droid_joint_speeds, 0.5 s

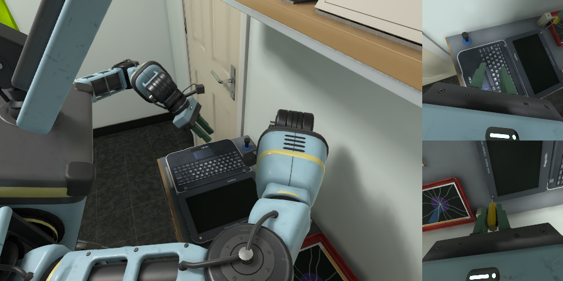R joints 126 28 -97 81 -81 89 -127, 577 -151 137, 0 1 -100, 0 100 1, 19. L joints 100 49 -68 132 -122 77 49, 486 127 146, 54 -33 -77, -52 -86 0, 31. Torso joints 410. Base. Camera 290 -484 663, 24 72 -65, 94 -35 -3

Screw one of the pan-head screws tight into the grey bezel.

[0.05, -0.02, -0.08, -0.02, 0.05, -0.04, 1.70, 1.00, 0.00, 0.00, 0.00, 0.00, 0.00, 0.00, 0.00, 0.72, 0.001, 0.000, 0.000, 0.000]
